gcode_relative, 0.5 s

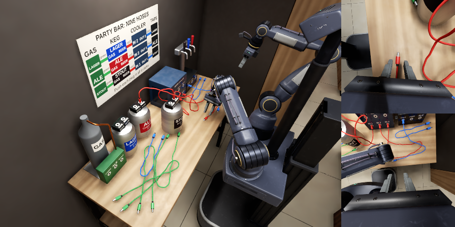R 277 -331 1161, 26 0 -97, -1 -100 0, 31. L 388 -184 837, 9 42 -90, 98 -21 0, 31. Base. Camera 106 814 1759, 36 -64 -68, -86 -50 1

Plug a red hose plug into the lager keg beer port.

T2 G91 G1 X0.8 Y3.8 Z-19.6 A0.1 B0.1 C0.5 S30.8
